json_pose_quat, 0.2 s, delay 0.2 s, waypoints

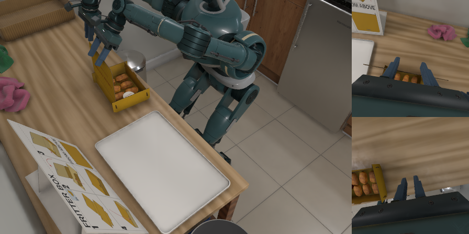R 427 -319 979, 22 -3 -98, 0 -100 3, 18. L 506 -89 1048, 64 -6 -77, -9 -100 0, 55. Base. Camera 841 818 1777, -41 -52 -75, -80 60 1
{"right": {"position": [0.427, -0.319, 0.979], "rotation": [0.015, 0.994, 0.003, 0.108], "gripper": 0.018}, "left": {"position": [0.506, -0.089, 1.048], "rotation": [0.015, 0.940, -0.041, 0.339], "gripper": 0.055}, "base": [0.000, 0.000, 0.000]}

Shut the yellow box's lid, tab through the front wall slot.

{"right": {"rotation": [0.010, 0.994, 0.002, 0.106]}, "left": {"position": [0.448, -0.084, 1.024], "rotation": [0.016, 0.940, -0.038, 0.338]}}
